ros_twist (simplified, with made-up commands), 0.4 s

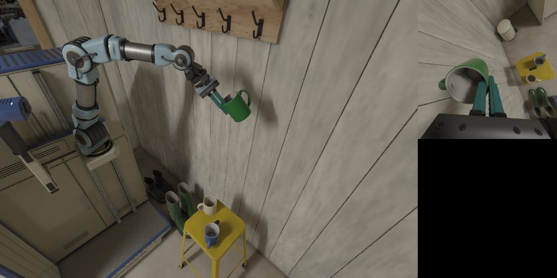R 538 -674 1347, 37 -54 -76, -73 35 -60, 4. Camera 29 -1079 1719, 56 55 -62, 70 -71 1

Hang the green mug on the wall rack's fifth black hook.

twist: {linear: {x: 0.048, y: 0.002, z: 0.228}, angular: {x: -0.63, y: -0.32, z: 0.08}}
gripper: {position: 0.000}
